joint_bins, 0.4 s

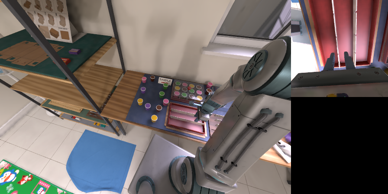R joints -17 20 -16 136 13 26 67, 403 12 96, 0 0 -100, 97 23 0, 26. Torso joints 502. Base. Camera -12 185 724, 52 29 -81, 48 -88 0

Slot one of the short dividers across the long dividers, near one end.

176 142 127 104 132 139 78 61 128 128 128 128
